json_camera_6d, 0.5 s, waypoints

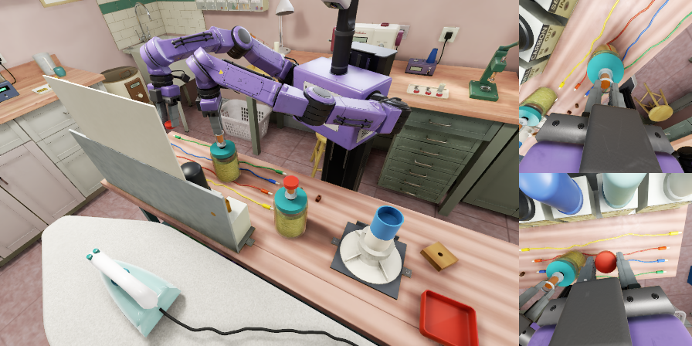R -311 -178 814, -3 85 53, -89 -26 37, 40. L -142 -152 804, 8 72 69, 1 -70 72, 18. Camera 1508, -8 -72 -69
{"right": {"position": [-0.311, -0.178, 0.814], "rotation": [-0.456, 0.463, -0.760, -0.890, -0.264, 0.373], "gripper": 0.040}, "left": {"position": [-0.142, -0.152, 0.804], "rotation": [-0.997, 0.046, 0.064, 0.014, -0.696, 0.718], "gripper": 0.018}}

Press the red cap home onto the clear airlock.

{"right": {"position": [-0.311, -0.178, 0.814], "rotation": [-0.456, 0.464, -0.760, -0.890, -0.264, 0.373], "gripper": 0.030}, "left": {"position": [-0.141, -0.146, 0.809], "rotation": [-0.997, 0.046, 0.063, 0.014, -0.696, 0.718], "gripper": 0.018}}
